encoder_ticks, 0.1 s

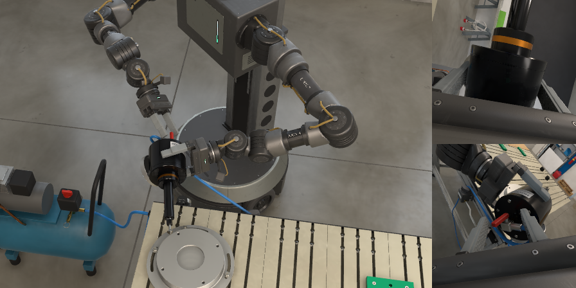R joints 84 -10 -73 79 -41 -7 -141, 494 317 973, 7 90 -43, 73 24 64, 56. L joints 91 86 -118 128 24 -21 -16, 556 402 946, 95 -29 -6, 6 -2 100, 106. Torso joints 576. Camera 1070 1290 2277, -39 -50 -77, -80 60 2
3008,1935,1216,2946,1584,1964,438,56,3083,3032,710,3502,2324,1804,1864,106,576

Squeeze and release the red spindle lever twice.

3007,1939,1217,2957,1584,1959,440,16,3081,3033,711,3509,2341,1803,1854,97,577
